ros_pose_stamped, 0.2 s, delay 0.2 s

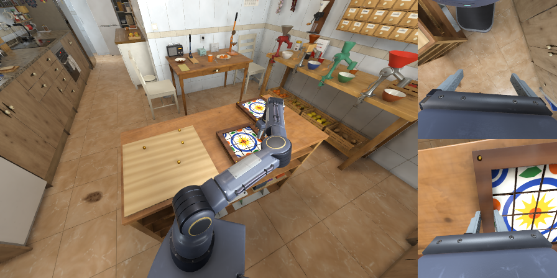R -215 -732 51, 1 1 -100, 84 55 1, 29. L 404 183 324, 0 0 -100, 0 100 0, 110. Base. Head -79 47. Camera -15 -80 666, 13 -67 -73, -98 -20 0
right_pose: {position: {x: -0.2154, y: -0.7320, z: 0.0512}, orientation: {x: 0.477, y: 0.879, z: 0.004, w: 0.001}}
right_gripper: {position: 0.0286}
left_pose: {position: {x: 0.4042, y: 0.1830, z: 0.3239}, orientation: {x: 0.000, y: -1.000, z: 0.000, w: 0.000}}
left_gripper: {position: 0.1100}
base: {forward: 0.0000, left: 0.0000, turn_left: 0.000}
head: {pan: -1.373, tilt: 0.820}

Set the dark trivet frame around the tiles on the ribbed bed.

right_pose: {position: {x: -0.2151, y: -0.7308, z: 0.0462}, orientation: {x: 0.481, y: 0.877, z: 0.004, w: 0.001}}
right_gripper: {position: 0.0436}
left_pose: {position: {x: 0.4042, y: 0.1832, z: 0.3239}, orientation: {x: 0.000, y: -1.000, z: 0.000, w: 0.001}}
base: {forward: -0.0001, left: -0.0001, turn_left: 0.000}
